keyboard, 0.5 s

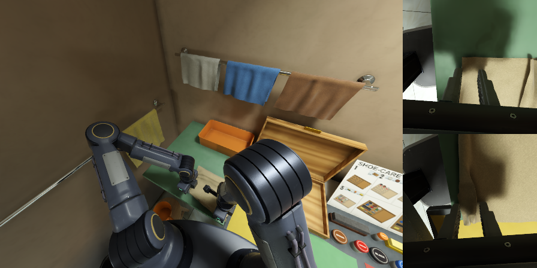R 91 707 181, -3 100 -3, 50 4 87, 28. L -64 708 296, 0 100 -1, 50 1 86, 22. Base. Head 15 45. Camera 736, 0 71 71, 100 0 0

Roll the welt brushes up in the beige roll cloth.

R> d5 f8 s2 i1 l1 L> a1 f7 w1
